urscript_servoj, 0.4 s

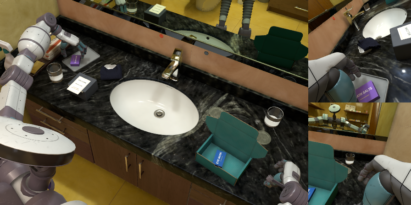R joints 86 59 -43 80 90 -57 7, 873 -428 1009, 8 44 -90, 98 13 15, 67, tips 21 14 153, 30 101 155, 6 102 154. L joints 84 62 -23 33 89 -86 -78, 690 842 886, 0 0 -100, -78 62 0, 80, tips 21 -7 153, 30 -107 154, 6 -108 154. Torso joints 409. Base. Camera 50 -611 2242, 43 49 -76, 76 -65 2
servoj([1.5056, 1.0286, -0.7421, 1.3915, 1.5732, -0.9885, 0.1208]) # right
rq_move(112) # right
set_thumb([0.021, 0.014, 0.153]) # right
set_index([0.030, 0.101, 0.155]) # right
set_middle([0.006, 0.102, 0.154]) # right
servoj([1.4644, 1.0827, -0.4095, 0.5840, 1.5507, -1.5018, -1.3642]) # left
rq_move(83) # left
set_thumb([0.021, -0.007, 0.153]) # left
set_index([0.030, -0.107, 0.154]) # left
set_middle([0.006, -0.108, 0.154]) # left
set_torso([0.409])
set_base([0.000, 0.000, 0.0000])

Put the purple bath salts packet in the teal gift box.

rq_move(113) # right
servoj([1.4443, 1.0514, -0.3996, 0.5213, 1.5442, -1.4672, -1.4229]) # left
rq_move(112) # left
set_thumb([0.021, -0.013, 0.153]) # left
set_index([0.030, -0.098, 0.154]) # left
set_middle([0.006, -0.100, 0.154]) # left
set_base([0.000, 0.000, -0.0001])
